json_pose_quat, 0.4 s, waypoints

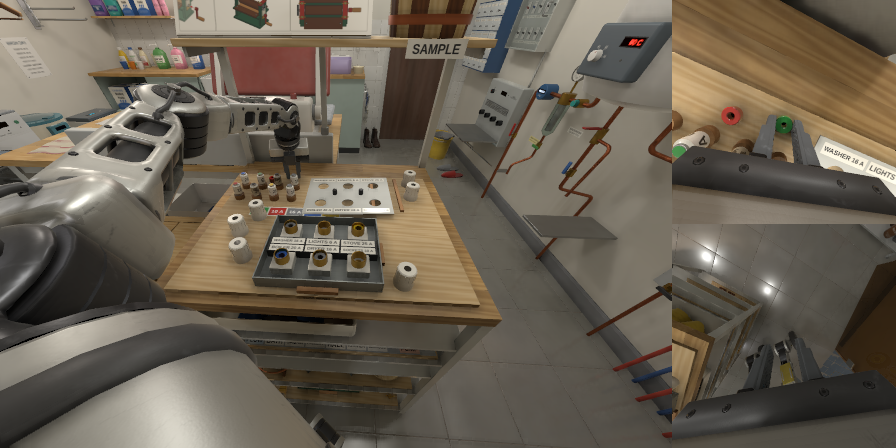R 405 -276 145, 0 0 -100, -24 -97 0, 32. L 546 570 33, 18 19 -96, 72 -70 -1, 23. Base. Head 38 41. Camera 107 51 398, 59 46 -66, 61 -79 0
{"right": {"position": [0.405, -0.276, 0.145], "rotation": [0.001, -0.993, 0.121, -0.001], "gripper": 0.032}, "left": {"position": [0.546, 0.570, 0.033], "rotation": [0.055, -0.913, -0.385, -0.123], "gripper": 0.023}, "base": [0.000, 0.000, 0.000], "head": [0.658, 0.721]}

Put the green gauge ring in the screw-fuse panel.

{"left": {"position": [0.535, 0.551, 0.093], "gripper": 0.000}}
